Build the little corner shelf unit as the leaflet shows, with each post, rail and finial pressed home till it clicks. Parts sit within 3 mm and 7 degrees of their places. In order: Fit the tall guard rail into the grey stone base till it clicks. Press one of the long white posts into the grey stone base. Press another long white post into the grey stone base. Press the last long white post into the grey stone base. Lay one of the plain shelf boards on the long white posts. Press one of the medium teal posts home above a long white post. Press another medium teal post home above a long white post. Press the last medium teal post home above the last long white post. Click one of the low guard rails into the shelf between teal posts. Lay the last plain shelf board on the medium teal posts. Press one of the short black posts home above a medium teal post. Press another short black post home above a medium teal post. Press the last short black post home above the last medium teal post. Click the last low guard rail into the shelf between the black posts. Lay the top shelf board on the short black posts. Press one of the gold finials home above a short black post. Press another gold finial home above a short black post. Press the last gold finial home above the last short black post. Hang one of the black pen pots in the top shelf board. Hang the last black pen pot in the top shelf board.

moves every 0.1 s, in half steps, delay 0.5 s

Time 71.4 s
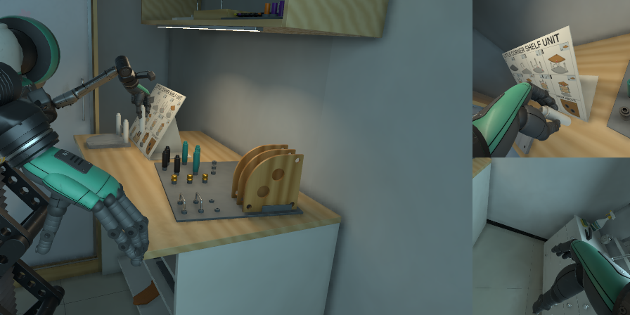C517 R458566362500600500599500510096t515488623i521606624m504606625r487607622l472604602e363559372 L406581634501600503480504402015t515470624i524440625m507440626r490457556l478458551e328573591

L400526544501468501500e467502460
L402516552500468500500e476500473
L406506560500468500500e487496488
L411500563500470500500e492494500
L417500560501472501500
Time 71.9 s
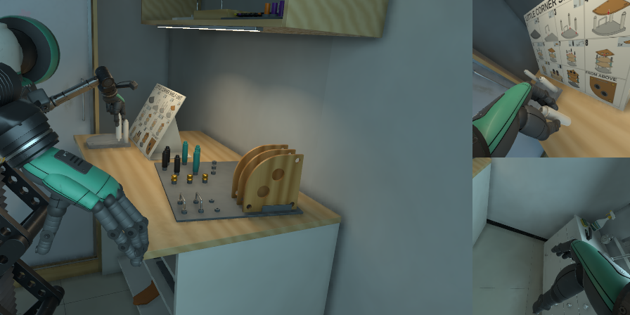C517 R458566362500600500599500510096t515488623i521606624m504606625r487607622l472604602e363559372 L381591641500600503506503400015t515470624i524440625m507440626r490457556l478458551e313576577

L436510549501478501500
L466524528
L488528511501496501500
hold
L500504500
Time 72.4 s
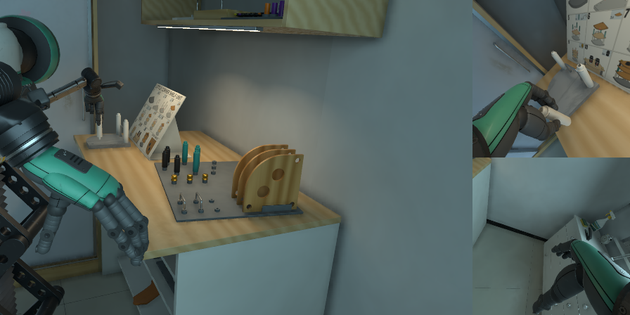C517 R458566362500600500599500510096t515488623i521606624m504606625r487607622l472604602e363559373 L357593655499600503533503406015t515470624i524440625m507440626r490457556l478458551e310575573

hold
hold
L496510504
L491522508501500501500
L490524506
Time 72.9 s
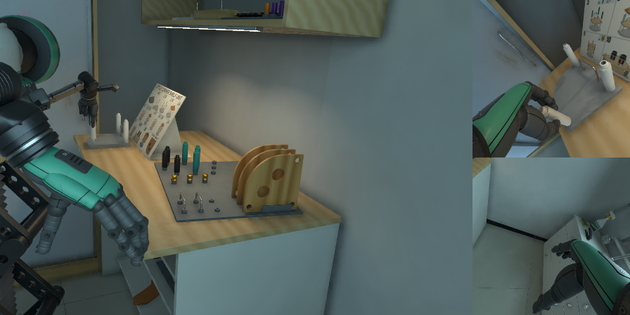C517 R458566362500600500599500510096t515488623i521606624m504606625r487607622l472604602e363559373 L352598659498600503538504407015t515470624i524440625m507440626r490457556l478458551e310576573

L494518502
L499514501
L500512500
hold
L500502500
hold
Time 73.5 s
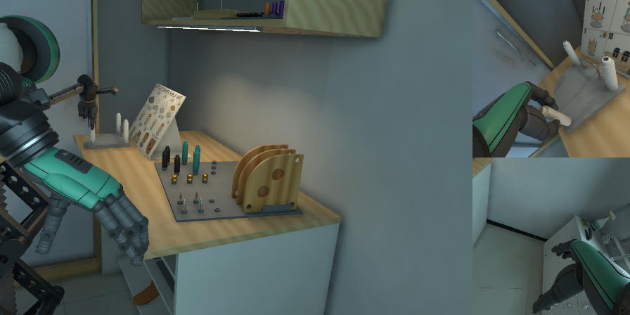C517 R458566362500600500599500510096t515488623i521606624m504606625r487607622l472604602e363559373 L350601660498600504538505407015t515470624i524440625m507440626r490457556l478458551e309576571

hold
L500506500t500480494i499509497m499512495r500500501l501501501
L500512500t502469487i498514494m499517491
L500516500t503465485i497516494m498519490
L500518500i497516494r500500499
L500524500t504465484l500499499
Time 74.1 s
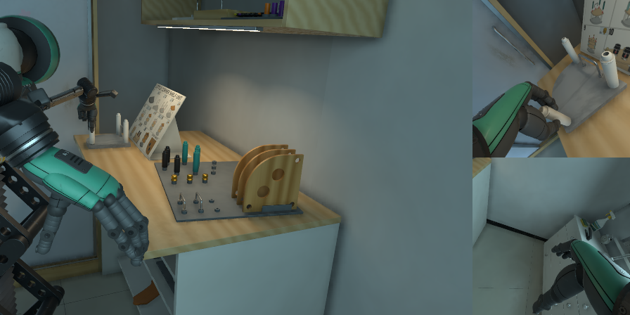C517 R458566362500600500599500510096t515488623i521606624m504606625r487607622l472604602e363559373 L350603660498600504537505407015t515470624i524440625m507440626r490457556l478458551e309576570

L500528500
L499528501m498520490
L499526501t505465484i496515493m498519491
hold
hold
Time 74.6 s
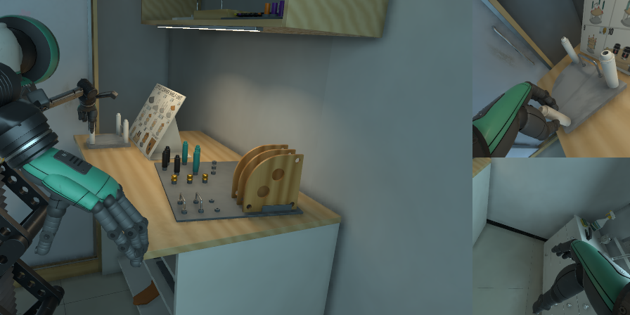C517 R457566361500600500599500510096t515488623i521606624m504606625r487607622l472604602e363559372 L351604660498600505537506407013t514469624i525442625m507441625r490457556l479459551e310577570

hold
L497516503e496496501
L499508501
L499500501
L499494501
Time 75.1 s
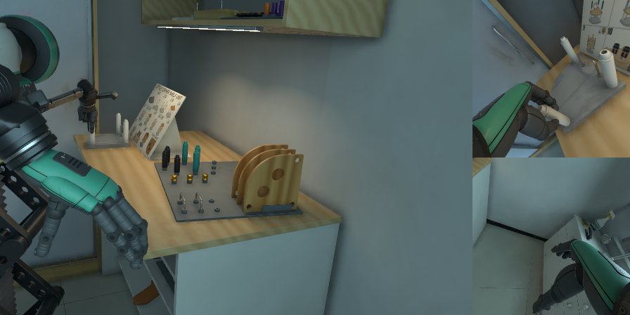C517 R458567361500600500599500510096t515488623i521606624m504606625r487607622l472604602e363559372 L351605660498600505537506407011t513467623i525441625m503442625r490457556l478458551e310577570

hold
hold
Lt504474490i497512496m502514493
L499500501t501491498i499504499m501504498
Lt500501500i500499500m500499500
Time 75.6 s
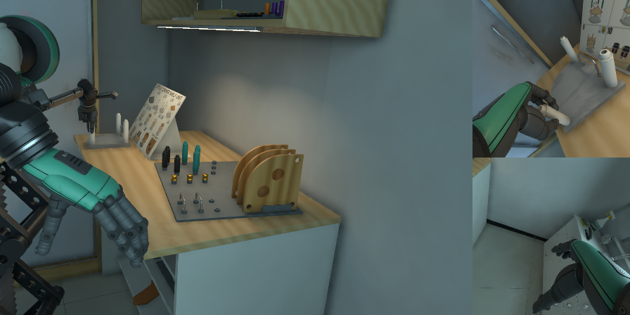C517 R458566362500600500599500510096t515488623i521606624m504606625r487607622l472604602e363559373 L351604660498600504537505407011t514467623i525441625m503442625r490457556l478458551e309576570

L500500500t500501500
Lt500501500i500498500m499498500
Lt500501500i500498500m499498500
Lt500505500i500494500m500493500r500501501l500501501
Lt501511500i499489500m502488500r500501502
Lt501509500i499491500r500502506l501502505
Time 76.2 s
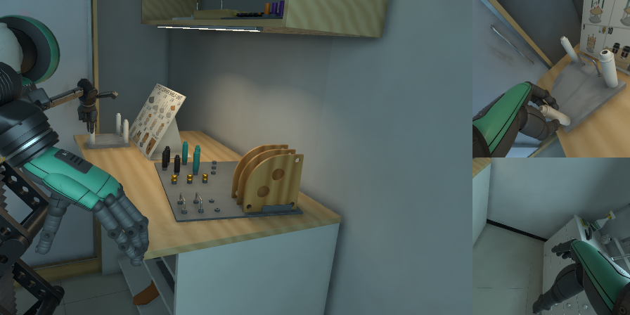C517 R458566362500600500599500510096t515488623i521606624m504606625r487607622l472604602e363559373 L351604660498600504537505407015t514470624i525439625m503441626r490457556l478458551e309576570

Lt501504500i499495500m503494499r500501504l500501504
Lr500503504l501501506
L500490500r500502503
L500472500m501500500r500501503l501501503
L500450500
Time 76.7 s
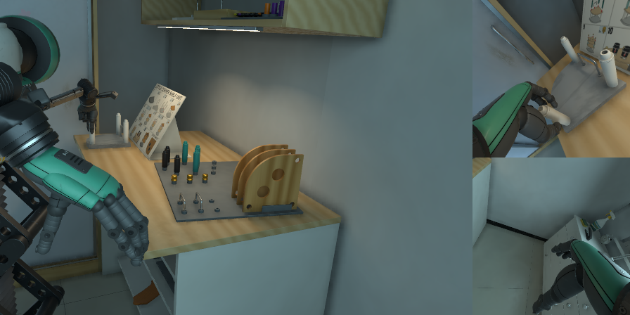C517 R458566362500600500599500510096t515488623i521606624m504606625r487607622l472604602e363559373 L351604660498600504538505407035t514479624i524429625m503429626r490459558l478459552e309576570

L500434500r500499502l500500501
L500436500l500500501
L500448500e499486523
L500468500r500499501
L500484500
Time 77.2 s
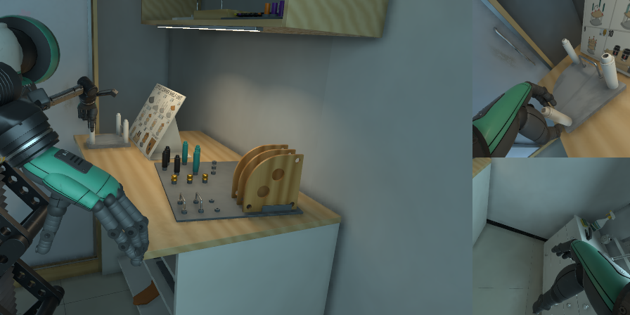C517 R458566362500600500599500510096t515488623i521606624m504606625r487607622l472604602e363559373 L351599660498600504538505407036t515479624i524428625m506428625r490461564l479461559e309576572

hold
hold
hold
Lt500501501i500498501
Lt500508502i499490502m500494501r499500503l500500501
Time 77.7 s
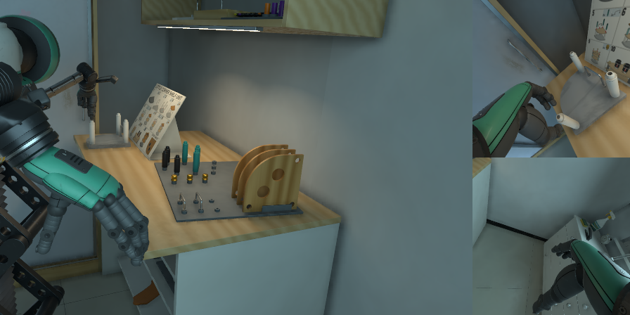C517 R458566362500600500599500510096t515488623i521606624m504606625r487607622l472604602e363559373 L351588660498600504538505407036t515479624i524428625m506428625r490460566l479461560e309573576

Lt500519502i498478502m500483502r499499525l501503513
Lt500527499i497475499m499474501r496474551l499491538
Lt501525497i498478496m498474499r497445550l494459546
Lm498482498r499443529l491438529
Lr501463506l494449506
Lr501483498l499474494
Lr500490498l501490496
